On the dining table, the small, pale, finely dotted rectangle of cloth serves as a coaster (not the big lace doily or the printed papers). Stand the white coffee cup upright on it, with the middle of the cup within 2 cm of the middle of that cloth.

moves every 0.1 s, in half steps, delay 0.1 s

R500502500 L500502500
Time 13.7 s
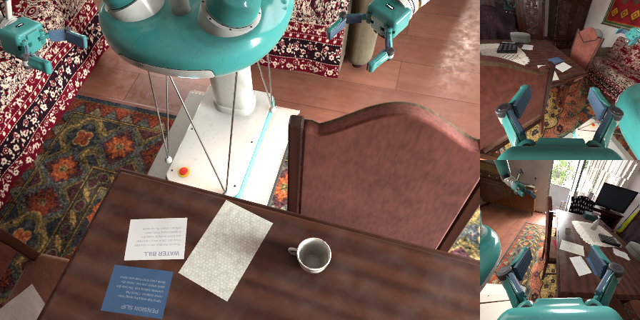C557 R402642405591515461466472410096e352578473 L538653405423522440436488576096e543582453

L496496498502498499500
L492486491506496494500
L481474481511490488500
L468462468514484484500
L455456455517480482500
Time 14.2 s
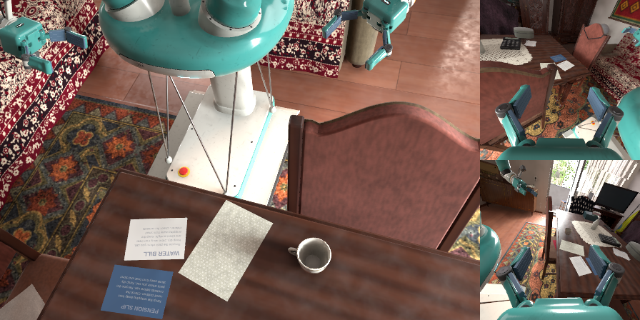C557 R403642405591515461466472410096e352578473 L536649402427528438433487573096e537576454

L446456444517476482500
L443460434517472485500
L443468427515470491500
L450476423514466496500
L456486421513466502500
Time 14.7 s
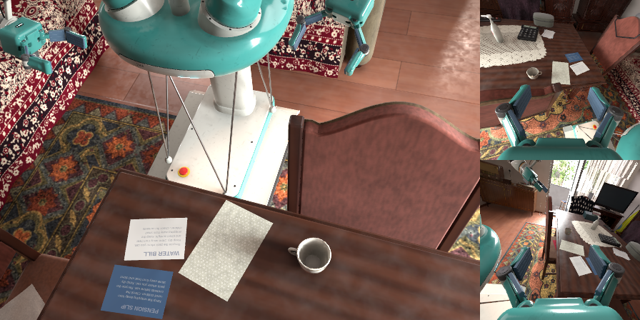C557 R402642405591515461466472410096e352578473 L520637384450549429415487550096e514563464

L464498423512466504500
L470508425513466506500
L474518427514466508500
L476524430514466508500
L478532434516468507500
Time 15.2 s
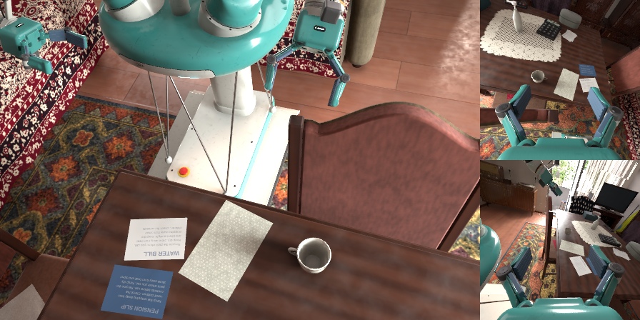C557 R402642405591515461466472410096e352578473 L511638363472558423404478519096e515563466

L480536437517468504500
L481540439515466502500
L480546442514466500500
L480552449514466500500
L480554453515466498500
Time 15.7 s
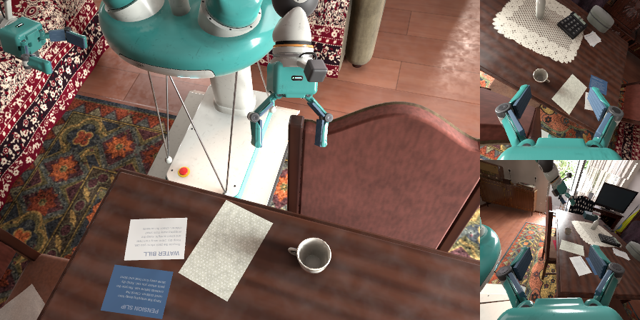C557 R402642405591515461466472410096e352578473 L506648346494568427405474484096e517567449

L484556458513466494500
L485558465510468494500
L487558468509466492500
L489560471508466490500
L491562477505466490500
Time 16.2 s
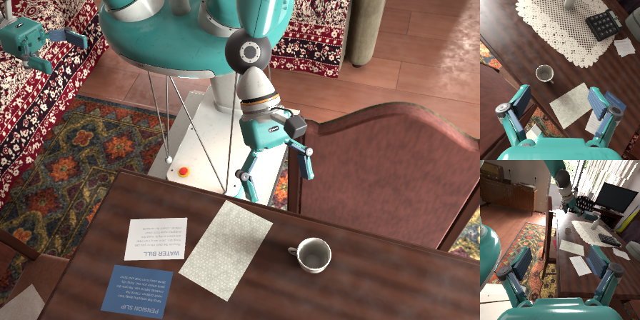C557 R402642405591515461466472410096e352578473 L502662336517575437413482455096e511575427

L494564483504466488500
L500564488503468486500
L502566492503468486500
L507570496500468486500
L511570498499470484500
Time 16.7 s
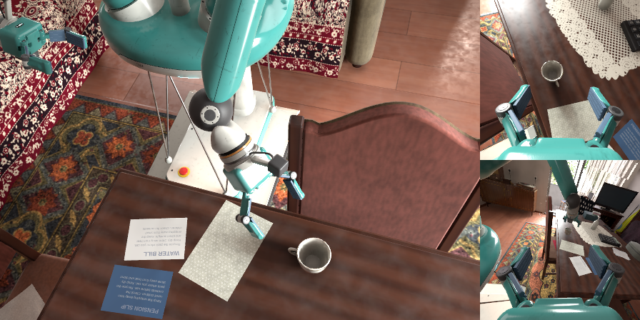C557 R402642405591515461466472410096e352578473 L501681331547574452433495426096e500589408

L513560499499478487500
L514546500499486491500
L512528500500492496500
L506512501
hold
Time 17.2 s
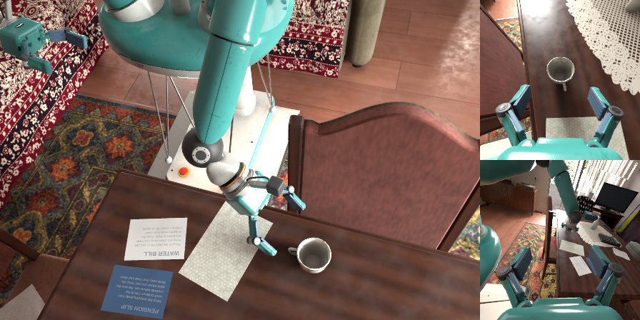C557 R402642405591515461466472410096e352578473 L504693331560569460445500417096e494602398

hold
L502504499
L510514494
L522526486
L536540478
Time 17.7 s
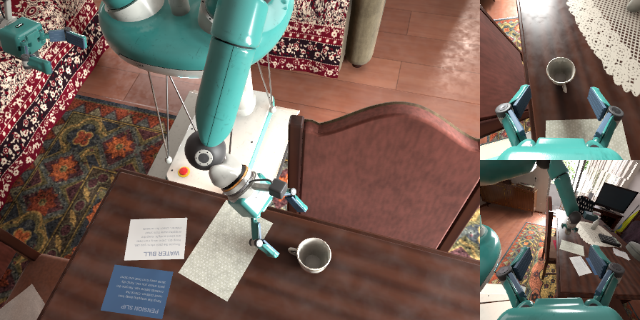C557 R402642405591515461466472410096e352578473 L506696330560569460445500417096e494604397

L543548471
L541548472
L536542478
L527532483
L520522487
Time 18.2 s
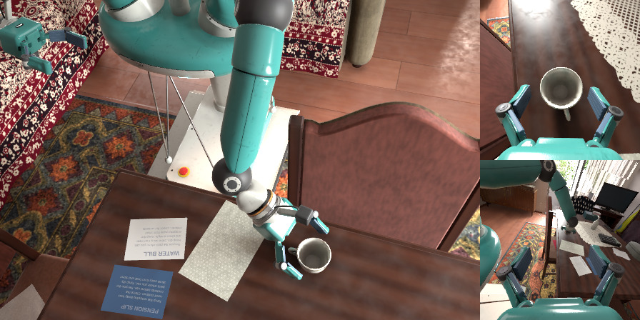C557 R402642405591515461466472410096e352578473 L515706323560570460445500417096e499615393

L510514494
hold
hold
L501500502501500502460
L501500502501500502460
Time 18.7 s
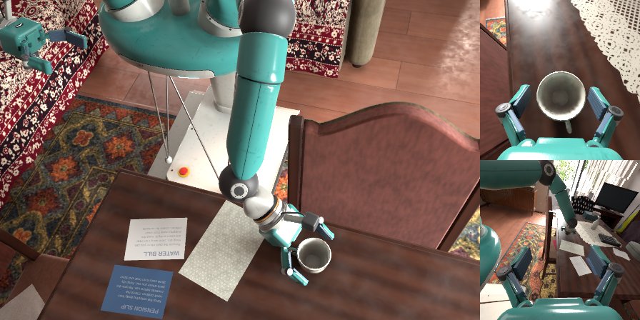C557 R402642405591515461466472410096e352578473 L518709321560569460445500417096e500618392

L501502502500500500460
hold
L500502500500500500460
hold
hold
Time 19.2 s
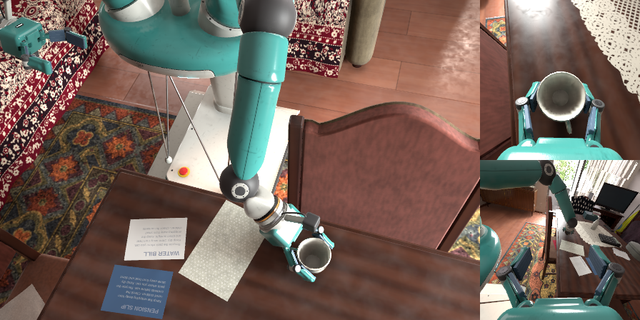C557 R402642405591515461466472410096e352578473 L518709321560570460445500417060e500618392

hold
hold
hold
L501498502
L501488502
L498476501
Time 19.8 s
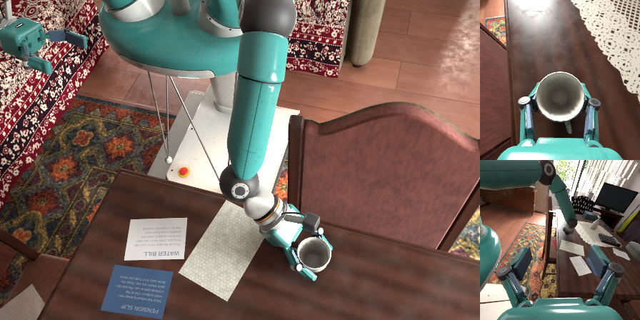C557 R402642405591515461466472410096e352578473 L518709321560570460445500417058e500618392

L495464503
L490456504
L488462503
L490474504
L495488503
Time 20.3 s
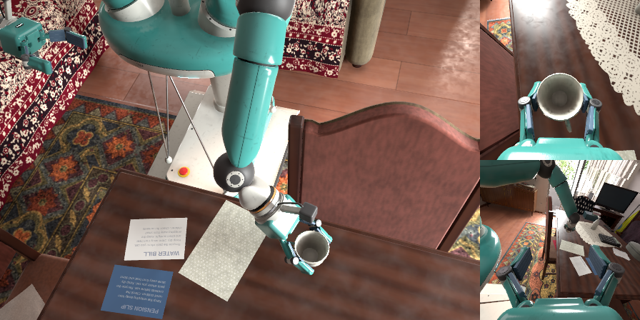C557 R402642405591515461466472410096e352578473 L516700322559570460445500417061e500611394

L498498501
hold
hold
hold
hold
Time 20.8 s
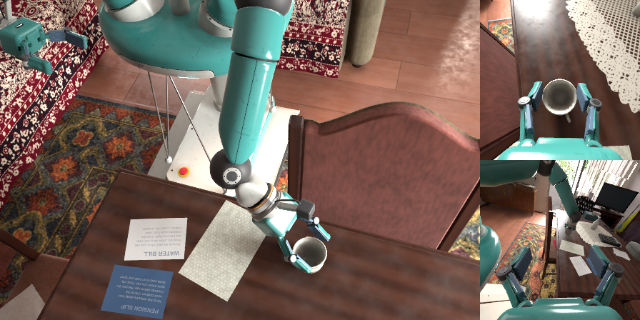C557 R402642405591515461466472410096e352578473 L516698322560570460445500417061e499610395

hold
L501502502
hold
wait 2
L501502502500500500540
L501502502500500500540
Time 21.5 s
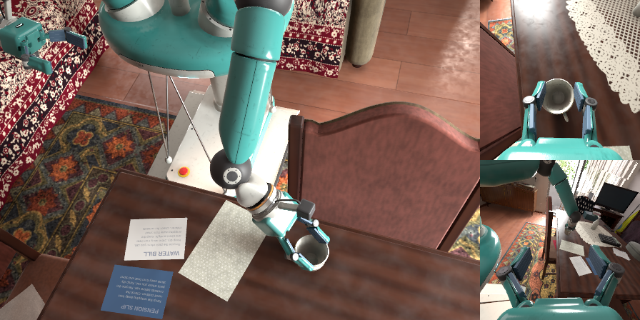C557 R402642405591515461466472410096e352578473 L516698322560570460445500417051e499610395

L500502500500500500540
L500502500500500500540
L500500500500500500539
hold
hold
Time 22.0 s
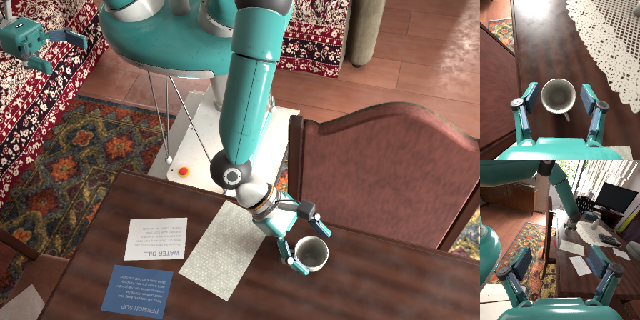C557 R402642405591515461466472410096e352578473 L516698322560570461445500417081e499610395

hold
L502508503
L503520505
L506532506
L506540506
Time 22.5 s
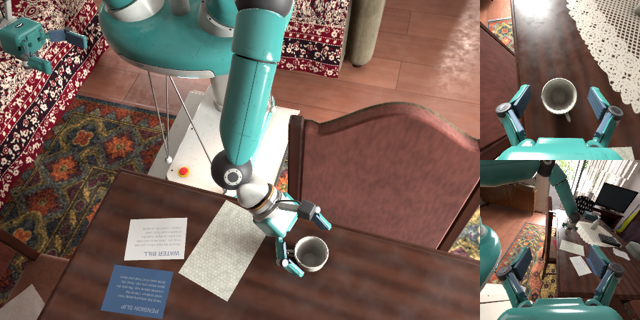C557 R402642405591515461466472410096e352578473 L516700322560570461445500417096e500611394

L505540504
L504534502
L503524501
hold
hold
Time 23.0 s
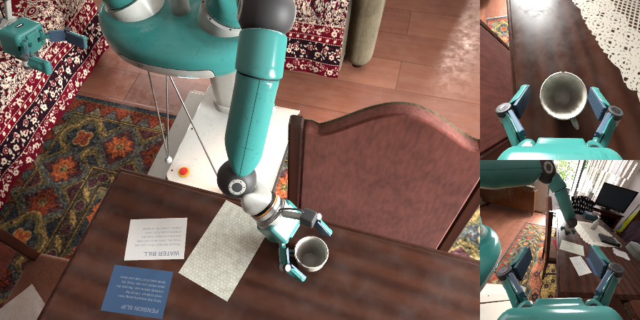C557 R402642405591515461466472410096e352578473 L517709323560570461445500417096e500617392

hold
L501502502499500498460
L501502502499500498460
L498502501500500500460
L500500500500500500460
